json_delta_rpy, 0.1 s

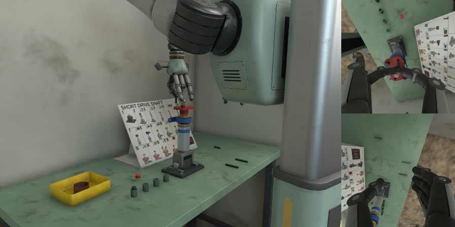R 457 -308 280, 0 0 -100, -85 -53 0, 63, tips 0 -41 144, 23 40 146, 0 40 146, -23 39 147. L 456 25 319, -1 1 -100, 99 -10 -1, 9, tips 0 15 129, 23 -84 143, 0 -11 131, -23 -80 145. Base. Camera -437 635 423, 83 -54 -16, -55 -84 0

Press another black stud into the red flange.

{"right": {"position": {"x": 0.0, "y": -0.4, "z": -0.1}, "grip": 0.51}, "left": {"position": {"x": 0.1, "y": -0.4, "z": -0.1}, "grip": 0.00}}
